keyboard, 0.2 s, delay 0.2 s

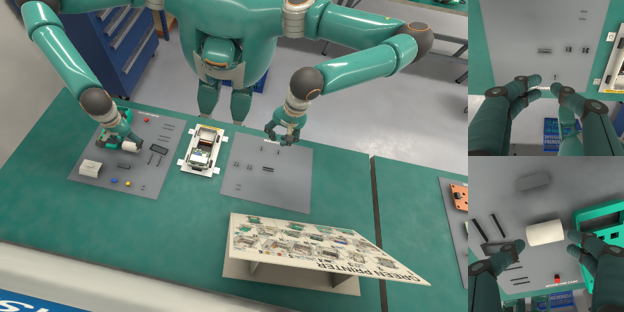R -318 715 411, 1 100 8, -93 -2 38, 59, tips 0 -39 145, 12 38 146, -12 38 146. L 188 593 373, 0 100 0, -98 0 20, 12, tips 0 15 146, 12 -14 147, -12 -14 147. Base. Camera 761, 7 89 46, 100 -8 0

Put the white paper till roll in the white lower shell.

R> f1 x10 thumb 0 -2 0 index 0 3 0
